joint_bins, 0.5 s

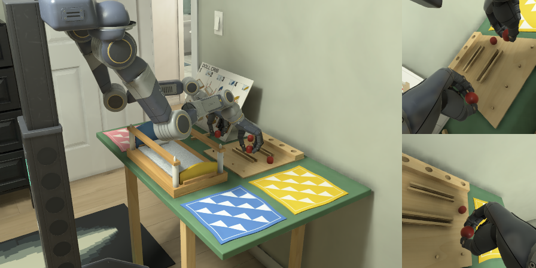R joints 0 35 -34 55 -11 -63 57, 617 -98 87, 0 0 -100, 94 -34 0, 21, tips 15 28 124, 21 63 126, 4 63 125, -13 57 121, -28 59 110. L joints -1 24 -14 67 10 -54 -7, 582 88 88, 0 0 -100, -94 33 0, 19, tips 14 -28 125, 21 -63 126, 4 -61 125, -13 -56 122, -28 -58 110. Torso joints 671. Base. Camera -229 -1321 783, 42 82 -40, 89 -46 0

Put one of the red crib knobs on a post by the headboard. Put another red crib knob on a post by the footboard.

141 127 124 189 136 74 109 15 127 131 127 128 127 128 128 127 127 128 128 128 128 128 128 134 124 130 189 126 71 131 13 129 126 127 128 130 127 128 128 128 128 128 128 128 128 128 127 128 128 128
